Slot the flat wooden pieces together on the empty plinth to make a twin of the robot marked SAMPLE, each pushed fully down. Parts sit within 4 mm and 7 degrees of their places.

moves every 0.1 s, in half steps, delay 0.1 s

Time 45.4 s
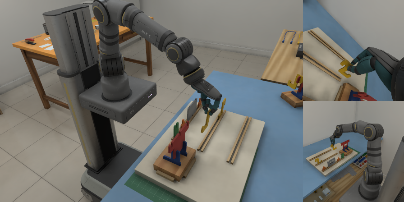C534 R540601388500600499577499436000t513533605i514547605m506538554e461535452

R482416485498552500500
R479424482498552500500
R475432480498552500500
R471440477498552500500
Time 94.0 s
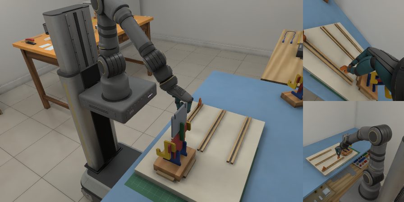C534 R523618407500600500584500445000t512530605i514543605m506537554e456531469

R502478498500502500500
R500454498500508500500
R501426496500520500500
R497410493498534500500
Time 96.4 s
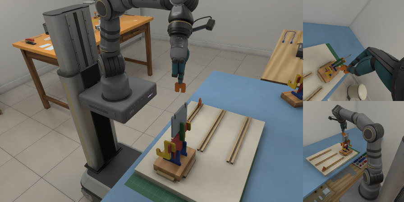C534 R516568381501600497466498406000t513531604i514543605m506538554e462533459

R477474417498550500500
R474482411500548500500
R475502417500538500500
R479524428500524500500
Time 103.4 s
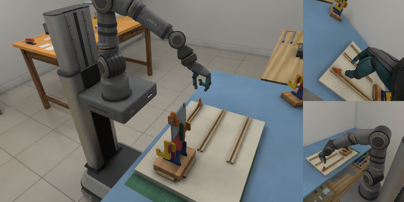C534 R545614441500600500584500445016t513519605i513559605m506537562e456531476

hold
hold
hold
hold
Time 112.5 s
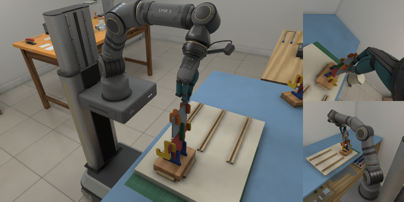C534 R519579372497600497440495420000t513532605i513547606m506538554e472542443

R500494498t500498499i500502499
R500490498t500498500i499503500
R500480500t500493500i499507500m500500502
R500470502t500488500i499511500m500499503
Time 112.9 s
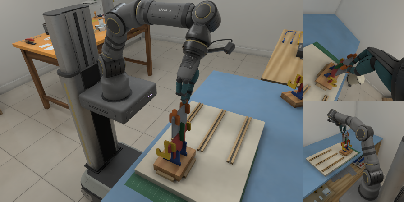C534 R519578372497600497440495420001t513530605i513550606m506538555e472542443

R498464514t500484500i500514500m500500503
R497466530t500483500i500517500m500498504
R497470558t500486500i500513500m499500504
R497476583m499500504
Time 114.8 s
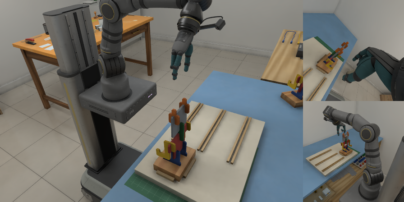C534 R518569394497600497440495420035t513506605i513572606m505537562e466534457

done
